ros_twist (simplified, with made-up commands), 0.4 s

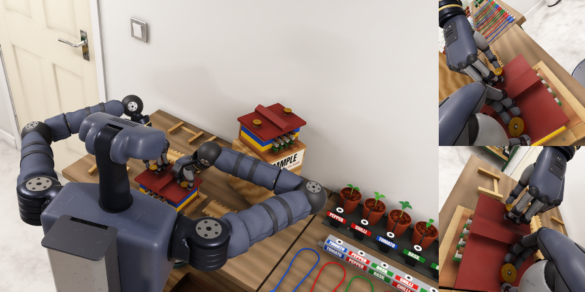R 429 -50 108, 0 1 -100, 64 77 0, 27, tips 10 26 123, 23 69 125, 6 66 124, -10 42 57, -22 41 53. L 477 76 108, 0 0 -100, 34 94 0, 29, tips 22 -24 125, 25 -70 126, 5 -66 124, -10 -41 58, -22 -41 53. Base. Camera -672 -394 1153, 78 17 -61, 26 -96 7

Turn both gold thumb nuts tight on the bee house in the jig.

right_twist: {linear: {x: -0.002, y: 0.002, z: 0.000}, angular: {x: -0.01, y: -0.01, z: 0.05}}
right_gripper: {position: 0.032}
right_thumb: {thumb_x: 0.002, thumb_y: 0.002, thumb_z: 0.002}
right_index: {index_x: 0.003, index_y: -0.001, index_z: 0.000}
right_middle: {middle_x: 0.000, middle_y: 0.003, middle_z: 0.002}
right_ring: {ring_x: 0.000, ring_y: -0.003, ring_z: 0.012}
right_little: {little_x: 0.000, little_y: -0.002, little_z: 0.009}
left_twist: {linear: {x: -0.003, y: 0.002, z: 0.000}, angular: {x: 0.00, y: 0.00, z: 0.07}}
left_gripper: {position: 0.031}
left_thumb: {thumb_x: -0.004, thumb_y: -0.002, thumb_z: -0.001}
left_index: {index_x: -0.003, index_y: 0.000, index_z: -0.003}
left_middle: {middle_x: 0.001, middle_y: 0.000, middle_z: 0.001}
left_ring: {ring_x: 0.000, ring_y: 0.003, ring_z: 0.013}
left_little: {little_x: 0.002, little_y: 0.005, little_z: 0.010}
cmd_vel: {linear: {x: 0.000, y: 0.000}, angular: {z: 0.000}}
